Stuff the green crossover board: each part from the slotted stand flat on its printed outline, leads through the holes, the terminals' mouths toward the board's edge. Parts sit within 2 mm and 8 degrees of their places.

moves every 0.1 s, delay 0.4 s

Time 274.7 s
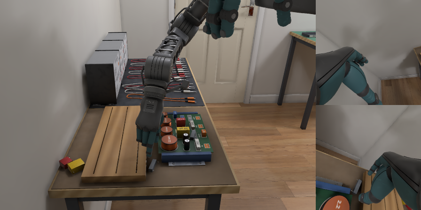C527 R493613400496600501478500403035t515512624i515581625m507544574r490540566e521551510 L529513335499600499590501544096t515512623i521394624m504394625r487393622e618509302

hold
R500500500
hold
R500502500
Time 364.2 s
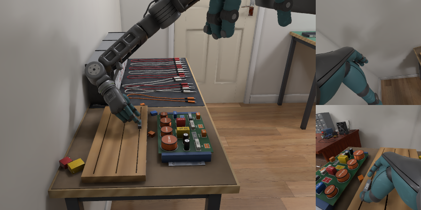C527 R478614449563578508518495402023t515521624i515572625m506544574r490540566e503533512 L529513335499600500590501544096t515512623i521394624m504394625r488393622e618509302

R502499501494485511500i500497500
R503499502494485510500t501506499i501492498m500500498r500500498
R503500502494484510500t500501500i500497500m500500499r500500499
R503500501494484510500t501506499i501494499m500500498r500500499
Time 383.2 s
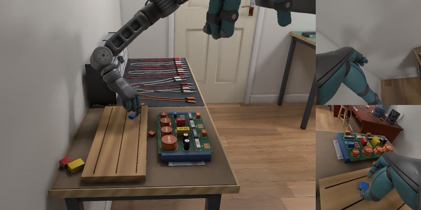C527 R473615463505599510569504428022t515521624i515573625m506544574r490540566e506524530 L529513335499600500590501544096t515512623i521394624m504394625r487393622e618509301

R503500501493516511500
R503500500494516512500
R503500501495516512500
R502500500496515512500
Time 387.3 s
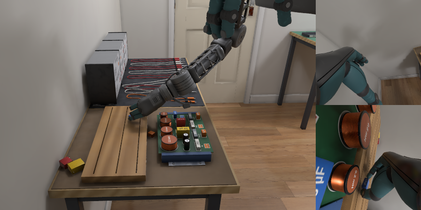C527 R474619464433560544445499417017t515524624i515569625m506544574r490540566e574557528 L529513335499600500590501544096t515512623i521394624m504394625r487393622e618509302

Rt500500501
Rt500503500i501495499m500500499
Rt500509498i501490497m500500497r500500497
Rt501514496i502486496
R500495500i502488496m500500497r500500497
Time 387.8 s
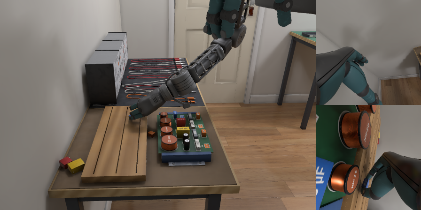C527 R474619464433560544445499417013t515527624i515566626m506544574r490540566e574557528 L529513335499600500590501544096t515512623i521394624m504394625r488393622e618509302

R500490500t501514496i502486496m500500497r500500497
R500488500m500500497
R500491500m500500497r500500497
R500495500m500500497r500501497
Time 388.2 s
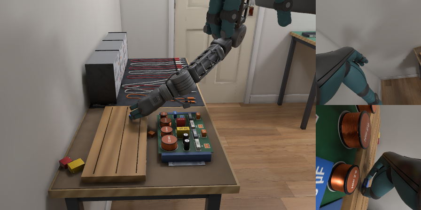C527 R474619464433560544445499417011t515528624i515564625m506544572r490540563e574557528 L529513335499600500590501544096t515512623i521394624m504394625r487393622e618509302

hold
Rm500500497r500501498
hold
Rm500500497r500501498
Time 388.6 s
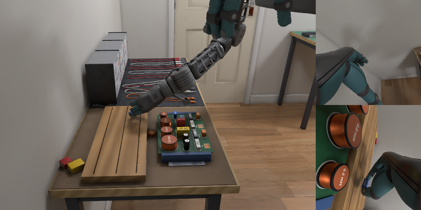C527 R474615464433560544445499417011t515528624i515564625m506544568r490540560e574557530 L529513335499600500590501544096t515512623i521394624m504394625r487393622e618509302

R501494500500500499500
R502484500500500497500e494494512
R505480501498498493500
R510485502497497489500
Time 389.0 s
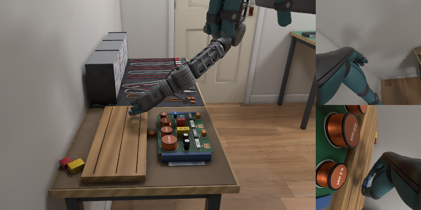C527 R474615464433560544445499417011t515528624i515564625m506544565r490542557e574557530 L529513335499600500590501544096t515512623i521394624m504394625r487393622e618509302

R515492502496495485500
R517496501495495482500
R516496501494494481500
R516497501494494481500
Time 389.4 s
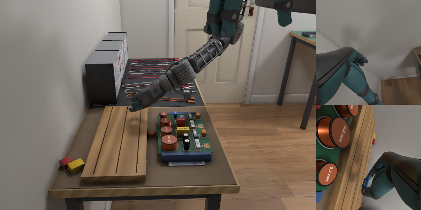C527 R476610464436565542446501416011t515528624i515564625m506544563r490542556e570553536 L529513335499600500590501544096t515512623i521394624m504394625r487393622e618509302

R516498502495495481500
R516498502495495481500
R516497501494495481500
R516498501494494481500
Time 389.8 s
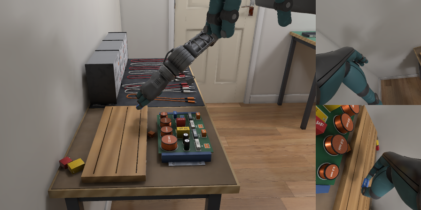C527 R483608464451581532454507411011t515528624i515564625m506544563r490542556e561545546 L529513335499600500590501544096t515512623i521394624m504394625r487393622e618509302

R516498501495495481500
R515498501495495481500
R516499501494495481500
R516500501494494481500
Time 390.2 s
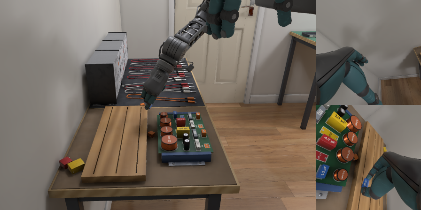C527 R490608464471593523464511408011t515528624i515564625m506544563r490542556e551535553 L529513335499600500590501544096t515512623i521394624m504394625r487393622e618509302

R516499501495494481500
R515498500495495481500
R516499501495495481500
R517500501494495481500
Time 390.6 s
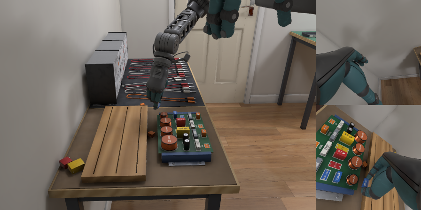C527 R497607464495599515474513404011t515528624i515564625m506544563r490542556e542527557 L529513335499600500590501544096t515512623i521394624m504394625r487393622e618509302

R516500500494494481500
R516499499494494481500
R516499499494495481500
R516500500495495481500
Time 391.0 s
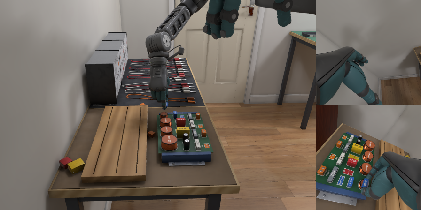C527 R505607464519598509486511402011t515528624i515564625m506544563r490542556e537524556 L529513335499600500590501544096t515512623i521394624m504394625r487393622e618509302

R515504500495495483500
R513509499496495485500
R510513500497496489500
R505516500499498494500
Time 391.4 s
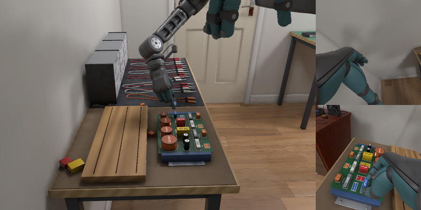C527 R512607464543590503496506400011t515528624i515564625m506544563r490542556e537529553 L529513335499600499590501544096t515512623i521394624m504394625r487393622e618509302

R502514500
R500509500
R499504500
hold
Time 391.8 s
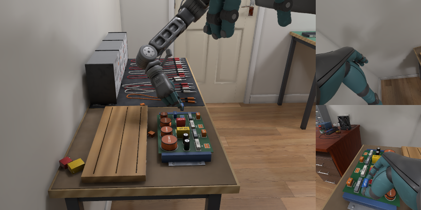C527 R517610464559581502503501400011t515528624i515564625m506544563r490542556e538535548 L529513335499600499590501544096t515512623i521394624m504394625r487393622e618509302

R500500500
hold
hold
R500500498499500500500
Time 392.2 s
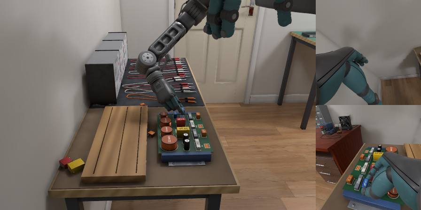C527 R518613464560580503503501400011t515528624i515564625m506544563r490542556e538537547 L529513335499600500590501544096t515512623i521394624m504394625r487393622e618509302

R500501497498500501500
R500502497
R500502499
R500502500
hold
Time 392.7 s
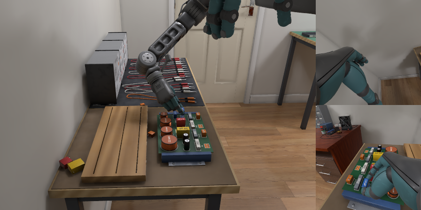C527 R518613463560580502503500400011t515528624i515564625m506544563r490542556e538537547 L529513335499600500590501544096t515512623i521394624m504394625r487393622e618509302

R500502500
R500502500
R500502500
R500502500
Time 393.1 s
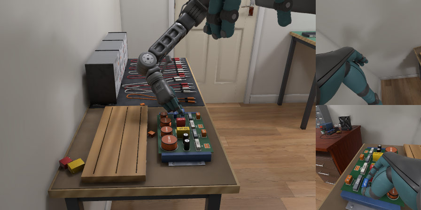C527 R518614463559581501503499400011t515528624i515564625m506544563r490542556e538538547 L529513335499600500590501544096t515512623i521394624m504394625r487393622e618509302

hold
hold
hold
R500501500
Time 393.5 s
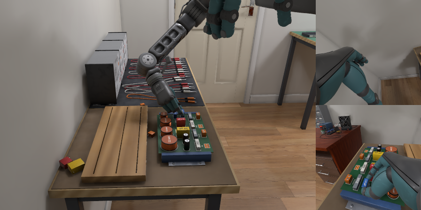C527 R518615463559581501503499400011t515528624i515564625m506544563r490542556e538538546 L529513335499600500590501544096t515512623i521394624m504394625r487393622e618509302

R500502500
R500503500
R500503500t501510497i501490497m500501500r500501500
Rt500504499i500497499m500501500r500501500
Rt500499500i500501500m500499500r500499500
Rt500497500i500503500m500499500r500499500
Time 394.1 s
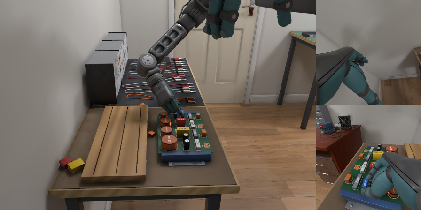C527 R518616463559581501503499400011t515528624i515564625m506544563r490542556e538539546 L529513335499600500590501544096t515512623i521394624m504394625r487393622e618509302

Rt500495500i500504500
Rt500494500i500507500m500500505r500499504
Rt500497500i500505500m500499507r500498506
Rm500500508r500499508
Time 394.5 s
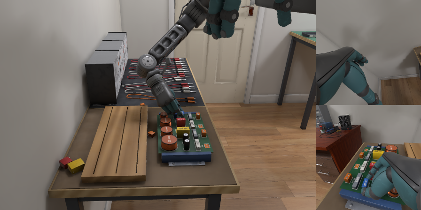C527 R518616463559581501503499400014t515526624i515566625m507544563r490542556e538539546 L529513335499600500590501544096t515512623i521394624m504394625r487393622e618509302

Rm500500506
Rr500500504
Rm500500502
hold
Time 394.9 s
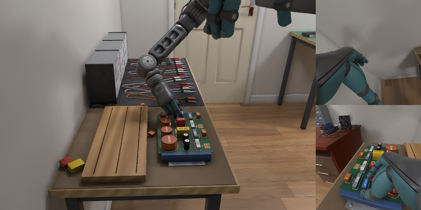C527 R518616463559581501503499400021t515522624i515572625m507543570r490540562e538539546 L529513335499600500590501544096t515512623i521394624m504394625r487393622e618509302

Rm500500501
hold
R500495500t500498500i500502500
R499486499
R493480495501501503500i500501500
R482479487503504507500
R471485479504506512500
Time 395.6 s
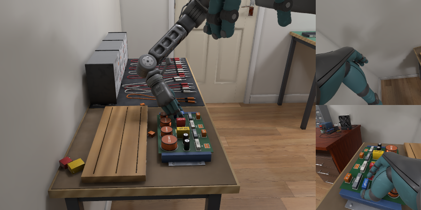C527 R518616463559581501503499400021t515522624i515572625m507543574r490540566e538539546 L529513335499600500590501544096t515512623i521394624m504394625r487393622e618509302

R464493474505508515500
R461499472506508517500
R460501471506509517500
R459501470505509517500
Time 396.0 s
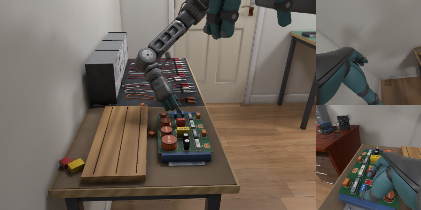C527 R513609459554584502499502400024t515520624i515574625m507543574r490540566e536536547 L529513335499600500590501544096t515512623i521394624m504394625r487393622e618509301

R459502470505509518500
R460502470506508518500
R460502470506508518500
R460502471506509518500
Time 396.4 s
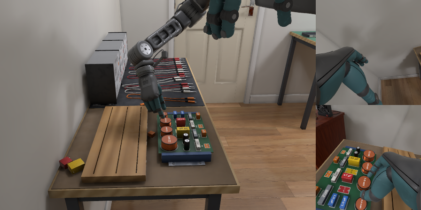C527 R497609448534594503486508401024t515520624i515574625m507543574r490540566e531540540 L529513335499600499590501544096t515512623i521394624m504394625r487393622e618509302

R460502471506509518500
R460502470506509518500
R459502470506508518500
R459502470506508518500
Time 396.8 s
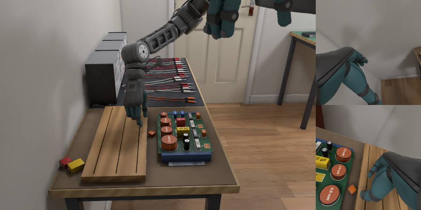C527 R479610436511599508472511404024t515520624i515574625m507543574r490540566e526546529 L529513335499600499590501544096t515512623i521394624m504394625r487393622e618509302

R460503471506508518500
R460503470506509518500
R460504470506509518500
R459504470506508518500
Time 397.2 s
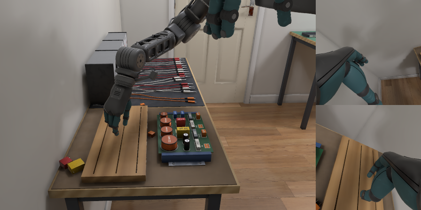C527 R462610424489598516458510410024t515520624i515574625m507543574r490540566e523551513 L529513335499600499590501544096t515512623i521394624m504394625r487393622e618509302

R459504471506508518500
R462507474506508516500
R468514477505507514500
R478518485503505510500
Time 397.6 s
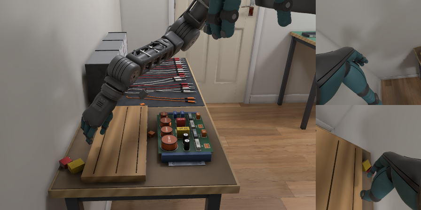C527 R445611412469591526445505416024t515520624i515574625m507543574r490540566e520553494 L529513335499600499590501544096t515512623i521394624m504394625r487393622e618509302

R490520493502502505500
R498516500
hold
R500502501
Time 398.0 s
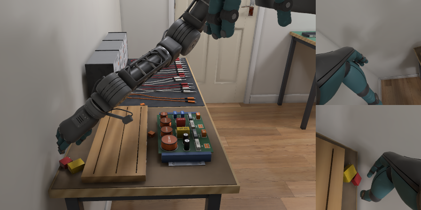C527 R430614402454581536436499423024t515520624i515574625m507543574r490540566e518549473 L529513335499600499590501544096t515512623i521394624m504394625r487393622e618509302

hold
hold
R500505500
R500510500
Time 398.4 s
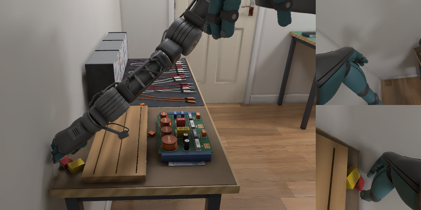C527 R429619401452579538436498423024t515520624i515574625m507543574r490540566e519548470 L529513335499600500590501544096t515512623i521394624m504394625r487393622e618509302

R500511500501500499500
R500509500
R500505500
hold
hold
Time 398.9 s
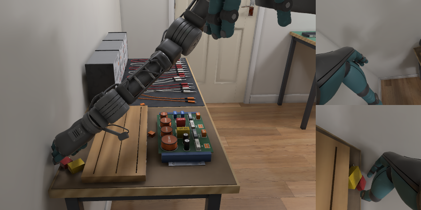C527 R429621401452579538436498423024t515520624i515574625m507543574r490540566e519547467 L529513335499600500590501544096t515512623i521394624m504394625r487393622e618509302

Rt500504500i500495500
hold
Rt500504500i500495500
Rt500503500i500495500
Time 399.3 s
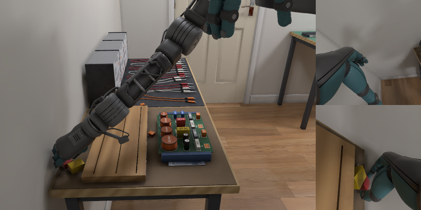C527 R429623401453579538436499423024t515520624i515574625m507543574r490540566e519547466 L529513335499600500590501544096t515512623i521394624m504394625r487393622e618509302

Rt500503500
Rt500503500i500497500
Rt500503500
Ri500496499
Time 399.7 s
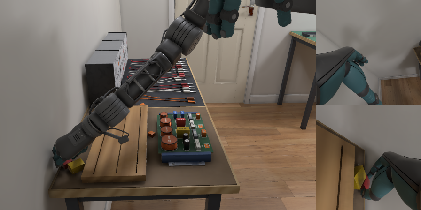C527 R429623401453579538436499423017t515524624i515568625m507543574r490540566e519547466 L529513335499600500590501544096t515512623i521394624m504394625r487393622e618509302

Rt500507498i501490497m500500498r500500498
Rt501512497i502485496m500500497r500500497
Rt501513497m500500497
R500494500t501514497m500500497r500500497
R500487500m500500497r500500497
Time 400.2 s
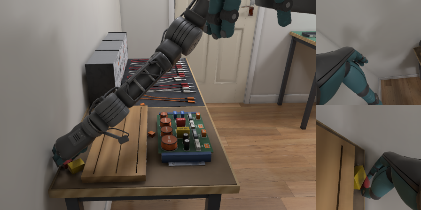C527 R429623401453579538436499423013t515526624i515565625m507543574r490540565e519547466 L529513335499600500590501544096t515512623i521394624m504394625r487393622e618509302

R500485500m500500497
R500487501i502487496m500500497r500500497
R501493500
Rm500500497r500501497
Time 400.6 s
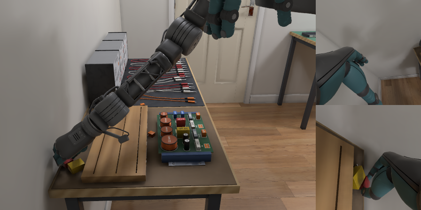C527 R429621401453580538436499423013t515526624i515564625m507543570r490540561e518548468 L529513335499600500590501544096t515512623i521394624m504394625r487393622e618509302

hold
hold
R502491502500497500500m500501498r500501499
R507484504500494500500
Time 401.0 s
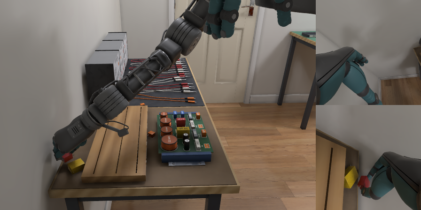C527 R429618401453580538436499423012t515526624i515564625m507543566r490541558e518548470 L529513335499600500590501544096t515512623i521394624m504394625r487393622e618509302

R513487510500488500500
R519495512500484499500m500501499r499501499e501508545
R522500515500481500500
R523500515500480500500
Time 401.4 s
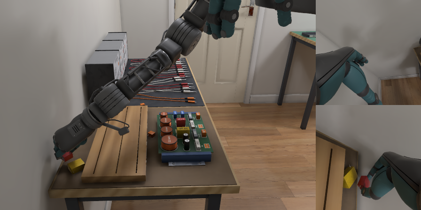C527 R430614402451579537439499421013t515526624i515564625m507544564r490542557e519550475 L529513335499600500590501544096t515512623i521394624m504394625r487393622e618509302

R523501515500479500500
R523500515500479499500
R522500516500479499500
R522500516500479500500
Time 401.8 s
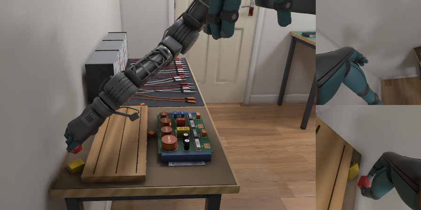C527 R438613407444579524460499408013t515526624i515564625m507545563r489543556e519552493 L529513335499600500590501544096t515512623i521394624m504394625r487393622e618509301

R521500515500479500500
R521500515500480500500
R520499516500480499500
R521500516501480499500
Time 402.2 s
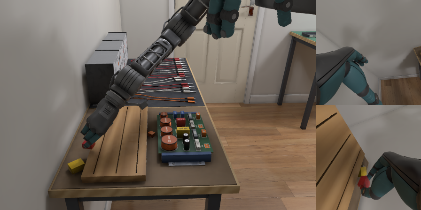C527 R447613412439579507488499401013t515526624i515564625m507545563r489543556e517547510 L529513335499600500590501544096t515512623i521394624m504394625r487393622e618509301

R518501514500482499500
R514503512500484500500
R509507508500489500500
R504511505
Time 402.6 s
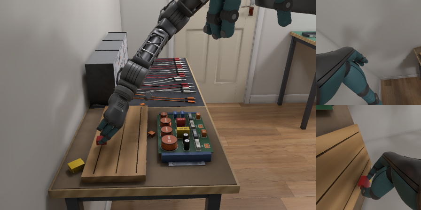C527 R456612417439579490517500401013t515527624i515564625m507545563r489543556e511537522 L529513335499600500590501544096t515512623i521394624m504394625r487393622e618509301

R503512501500498499500
R502509499t501510497i502490497
R499505500t500503499i500497499
Rt500499500i500501500
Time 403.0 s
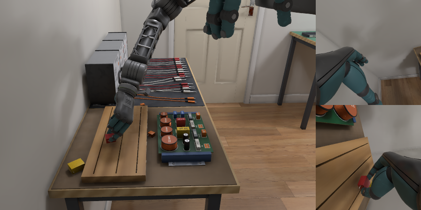C527 R460615421442579480532500405013t515526624i515564625m507545563r489543556e506529524 L529513335499600500590501544096t515512623i521394624m504394625r487393622e618509302

Rt500497500i500503500
Rt500495500i500505500
Rt500494500i500507500m500499505r500498504
Rt500497500m500498507r501499505
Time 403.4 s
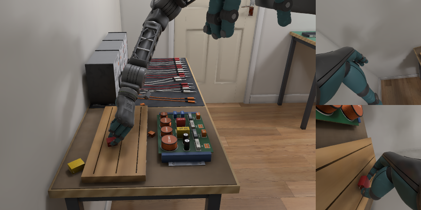C527 R461618421442579479533500406015t515525624i515565625m507545563r489543556e505529523 L529513335499600499590501544096t515512623i521394624m504394625r487393622e618509302

Ri500503500m500498507r501499505
Rt500501500m499500506r500499506
Rm499500505r500499505
Rr500499504
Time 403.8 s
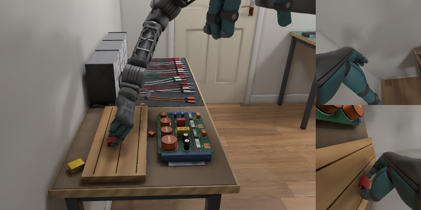C527 R461618421442579480533500406023t515520624i515572625m507544567r489541559e505529523 L529513335499600500590501544096t515512623i521394624m504394625r487393622e618509302

hold
hold
R501493499500503501500t500498500i500502500
R502487498501506501500
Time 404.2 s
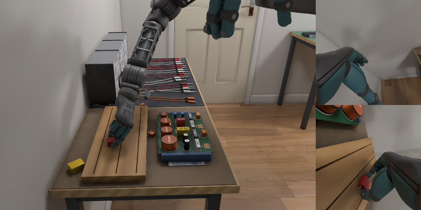C527 R461618421442579480533500406023t515521624i515573625m506543574r490540565e505529523 L529513335499600500590501544096t515512623i521394624m504394625r487393622e618509302

R503489497501511501500t500498500
R501494496501514503500
R501499495501518504500
R501500496501519504500
R501500496501520504500
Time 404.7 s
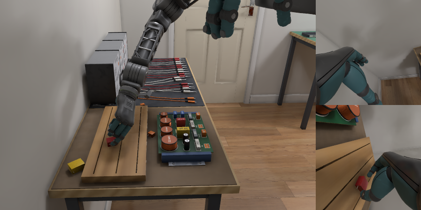C527 R461615420441579483528501404025t515519624i515575625m506543574r490540566e511534525 L529513335499600500590501544096t515512623i521394624m504394625r487393622e618509301

R500499496502520504500
R501499496502520504500
R501499495502519504500
R501499495502519504500
